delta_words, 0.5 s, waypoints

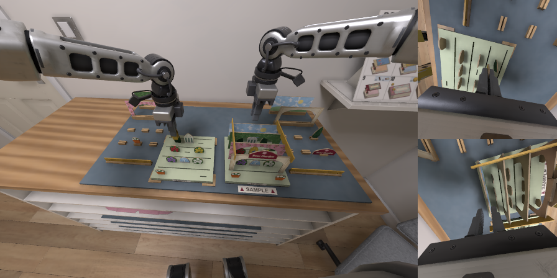R 160 289 397, 0 100 0, -7 0 -100, 18. L -124 336 360, 0 100 0, 7 0 100, 2. Base. Head -6 46. Camera 1299, 0 72 70, 100 0 0

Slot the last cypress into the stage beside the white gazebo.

R right 121 down 1 away 8 tipaway 0 L right 42 down 35 near 27 tipaway 0 close 2 B500500500
